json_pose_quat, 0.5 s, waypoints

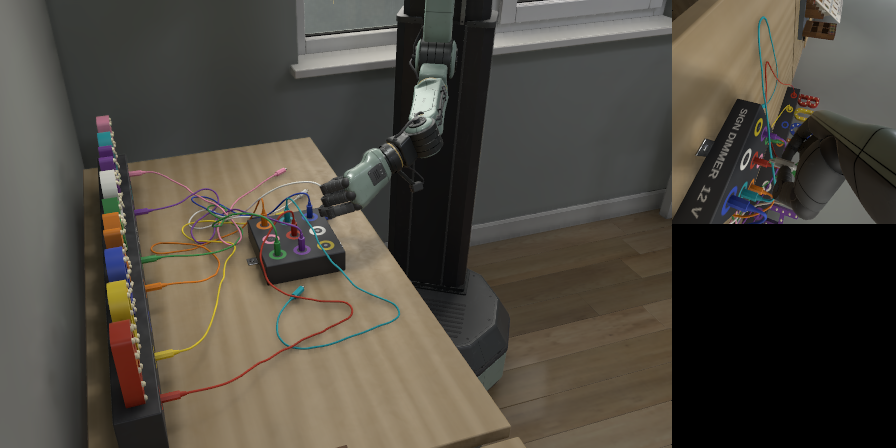R 543 -167 116, 4 -89 -46, 100 2 4, 0, tips 21 42 128, 25 68 130, 8 54 75, -14 52 67. Base. Camera 1710 186 840, -82 -22 -53, -26 97 -1
{"arm": {"position": [0.543, -0.167, 0.116], "rotation": [0.382, 0.604, 0.605, -0.351], "gripper": 0.000, "thumb": [0.021, 0.042, 0.128], "index": [0.025, 0.068, 0.130], "middle": [0.008, 0.054, 0.075], "ring": [-0.014, 0.052, 0.067]}, "base": [0.000, 0.000, 0.000]}

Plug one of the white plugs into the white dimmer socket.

{"arm": {"position": [0.543, -0.182, 0.092], "rotation": [0.407, 0.614, 0.563, -0.374], "thumb": [0.025, 0.059, 0.119], "index": [0.028, 0.051, 0.120]}}
